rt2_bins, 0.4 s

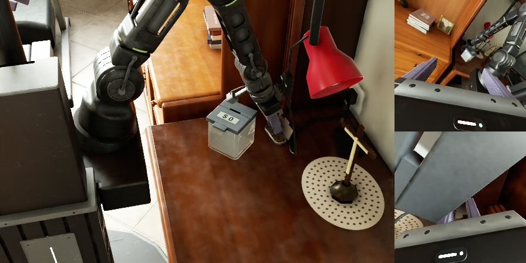R 119 -619 27, 8 -35 -93, 99 16 3, 23. L 422 38 344, -29 -88 -37, -92 16 36, 110. Camera -902 -195 1008, 72 -14 -68, -20 -98 -2

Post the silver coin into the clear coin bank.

0 124 126 125 128 128 128 201 128 128 128 128 128 128 0
